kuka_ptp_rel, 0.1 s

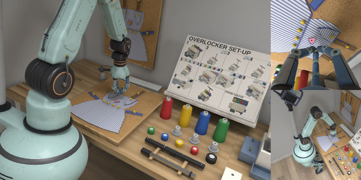R joints 3 19 126 1 24 -2, 380 -19 58, 6 0 -100, 100 -3 6, 5, tips 0 -10 146, 10 6 146, -9 5 146. Torso joints 262. Base. Camera -525 -574 668, 78 40 -49, 50 -86 9

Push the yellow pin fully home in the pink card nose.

PTP_REL {A1 -0.18, A2 -0.53, A3 1.22, A4 -0.11, A5 -0.80, A6 0.26}
GRIP(0.0)
